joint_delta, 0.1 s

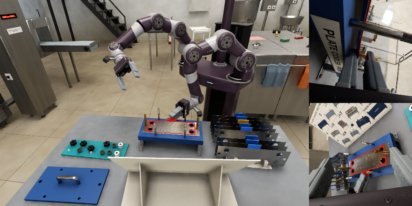R joints 11 36 22 64 -117 -71 -62, 595 -102 297, 21 81 -54, 46 -57 -68, 93. L joints -39 49 50 98 41 -97 -75, 458 57 96, 99 4 -10, 10 7 99, 15. Torso joints 740. Base. Camera 1003 587 651, -54 -66 -52, -76 65 -4

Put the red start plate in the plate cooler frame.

R500501500499500500500501 L499501498499502508501499 B500500500
